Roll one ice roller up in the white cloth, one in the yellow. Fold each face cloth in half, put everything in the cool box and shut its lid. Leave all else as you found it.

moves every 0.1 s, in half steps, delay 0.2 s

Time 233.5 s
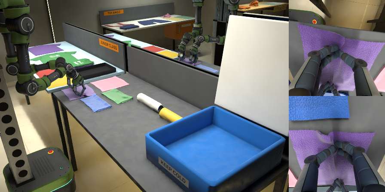C525 R373705709500600500419500441000t500489645i512503646m488506646e319651622 L352705744500600500580500560000t500504643i512496646m488498645e252652722

R493450496 L493448496498500503500
R494446494499500502500 L492444495
R493444493498500503500 L492442495498500503500
R491440492 L488440493498500503500
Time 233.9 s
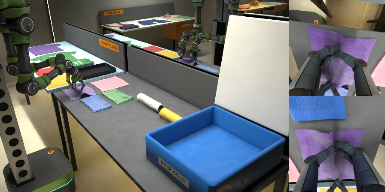C525 R372698709500600499419499441000t500490645i512503646m488505646e319651623 L352698743499600499580501560000t500504643i512496646m488498645e253652723

R489438491498500503500 L488438490498500503500
R486438489498500503500 L484438488498500503500
R484440488497500505500 L481440486498500503500
R481446486 L477446483497500505500
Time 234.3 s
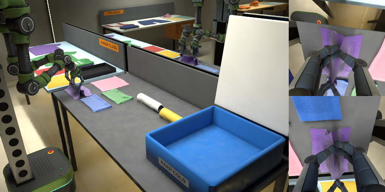C525 R371689708498600498419497441000t500490645i512503646m488505646e319652623 L350688742497600498580503559000t500504643i512496646m488498645e254652723

R479452484495500504500 L476454482497502505500
R475460480494500506500 L472462480496502507500
R472466477493500507500 L468468475495500508500
R468472475495500508500 L465474473493500507500
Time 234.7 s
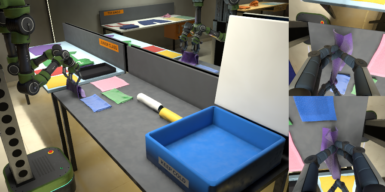C525 R368680706496600497420495441000t500490645i512503646m488505646e320652624 L347680740495600497580506559000t500504643i512496646m488498645e255652723

R468478473495500508500 L463478472493500507500
R468482473495500508500 L465482473495500508500
R471486475494500506500 L467486477496500507500
R480490483 L479492484
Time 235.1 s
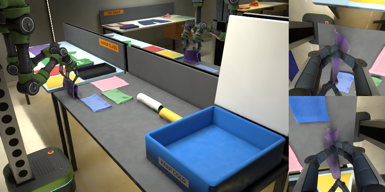C525 R364676702491599494420489441000t500490644i512503646m488505646e320652623 L342676736491599493580511559000t500504643i512496646m488498645e254652723

hold
R495498497499500502500 L495498497499500502500
hold
R498500499
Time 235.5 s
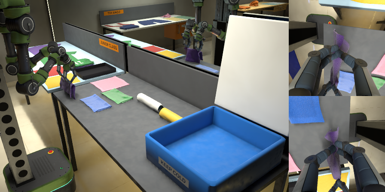C525 R361674699490599492420487441000t500490644i512503646m488506646e319651622 L339674733489599492580514559000t500504643i512496646m488498645e252652723

hold
hold
hold
hold
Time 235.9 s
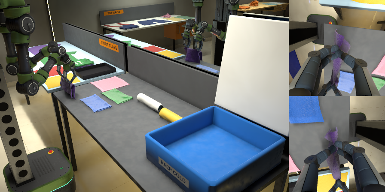C525 R360675699489599491420486441000t500490644i512503646m488506646e319651622 L339674733489599491580514559000t500504643i512496646m488498645e252652723

hold
hold
hold
hold
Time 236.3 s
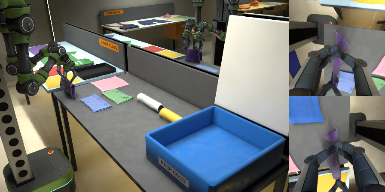C525 R360675699489599491420486441000t500490644i512503646m488506646e319651622 L339674733488599491580514559000t500504643i512496646m488498645e252652723

hold
hold
hold
hold
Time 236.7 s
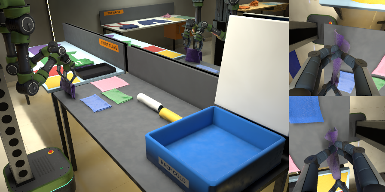C525 R360675699489599491420486441000t500490644i512503646m488506646e319651622 L339674733489599491580514559000t500504643i512496646m488498645e252652723

hold
hold
hold
hold
hold
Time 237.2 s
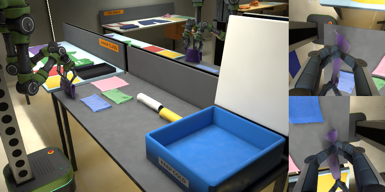C525 R360675699489599491420486441000t500490644i512503646m488506646e319651622 L339674733489599491580514559000t500504643i512496646m488498645e252652723

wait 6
R498498499498500503500 L498498499498500503500
R500496500496500507500 L500498500496500507500
R502496501494500510500 L502498501494500510500
R503496502491500511500 L502498504493500512500
R505498503490500512500 L504498505490500512500
R507498504489500514500 L506498506489500514500
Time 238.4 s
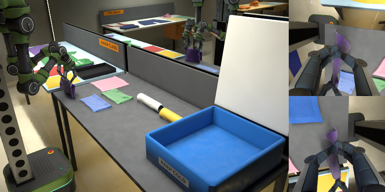C525 R360674699486598490421483442000t500490644i512503646m488506646e320652624 L339674733486598490579518558000t500504643i512496646m488498645e254652723

R510498506488500516500 L508500505488500516500
R512498507487500518500 L511500509488500519500
R514500509486500519500 L512500510487500520500
R516500512486500519500 L516500512486500519500
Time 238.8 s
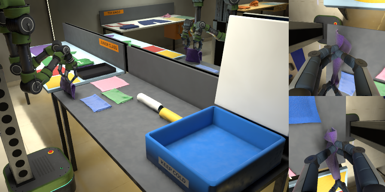C525 R361674700479596484422473443000t500490644i512503646m488506646e323652630 L340674734478596484578527557000t500504643i512496646m488498645e260652723

R521502516484500521500 L519502514484500521500
R526506519484500521500 L525508520484500521500
R531512522484500521500 L530512524484500521500
R536516525486500519500 L537516528486500519500
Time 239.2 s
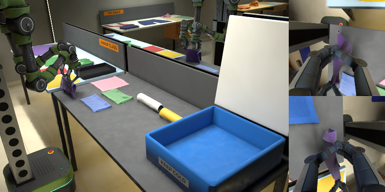C525 R364674702468592476426461445000t500490644i512503646m488506646e327652639 L342674736468592477574540554000t500504643i512496646m488498645e269652725

R540520530489500517500 L540520530488500516500
R544524532491500514500 L545524533491500514500
R547528534494500510500 L545528533494500510500t500482489
R547532534493500507500 L546532536496500507500
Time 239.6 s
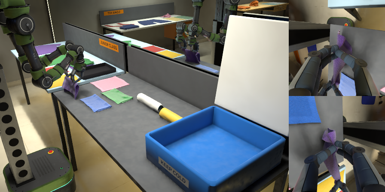C525 R369677706458585469431448449000t500490644i512503646m488506646e334651648 L347677740458585469569552551000t500504643i512496646m488498645e280650728

R544536532 L541536533497500505500
R539542529498500503500 L537542528498500503500
R533548523498500503500 L532548525498500503500
R528552520 L528552523
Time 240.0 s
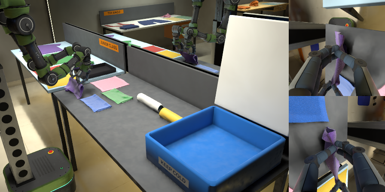C525 R377682711454582466434442451000t500490644i512503646m488506646e341649655 L355682745453582466566558549000t500502642i512498645m488499645e289647732

R526552519499500502500 L525554520497500501500
R526552519499500502500 L526552519497500501500
R526552519499500502500 L524552518
R524552518499500502500 L524550518499500502500
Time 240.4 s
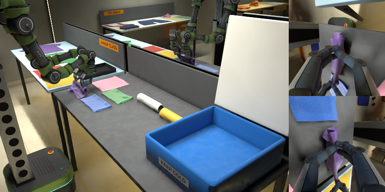C525 R382690715452580464436440452000t500490644i512503646m488506646e344647659 L360690749452580465564560548000t500502642i512498645m488499645e294645734

R523548517499500502500 L522548518
R523540517 L522540518499500502500
R523530517 L522532518
R524522518 L523522519
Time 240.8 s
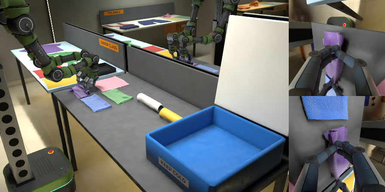C525 R386698718451579463437439453000t500490644i512503646m488506646e348645663 L364698752450579464564561547000t500502642i512498645m488499645e298643736

R524514518 L524514518
R524508518 L524506518
R517502511 L516502512
R510500506
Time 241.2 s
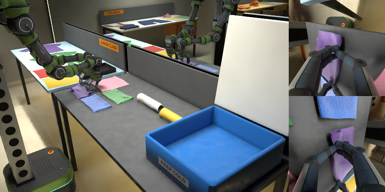C525 R390703721450579463437438453000t500490644i512503646m488506646e351643667 L368703755450578463563562546000t500502642i512498645m488499645e303640739

L501500503
hold
hold
hold
